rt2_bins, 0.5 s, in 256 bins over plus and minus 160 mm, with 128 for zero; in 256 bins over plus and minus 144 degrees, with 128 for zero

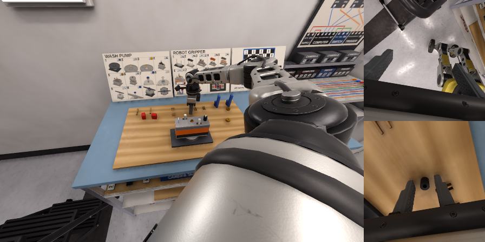R 409 -539 30, 0 0 -100, 54 -84 0, 36. L 288 365 388, 0 0 -100, 0 -100 0, 110. Base. Head -51 45. Camera 92 -63 501, 45 -55 -70, -77 -63 0

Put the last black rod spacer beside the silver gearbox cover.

0 128 128 128 128 128 128 255 128 128 128 128 128 128 0 128 128 128 128 128
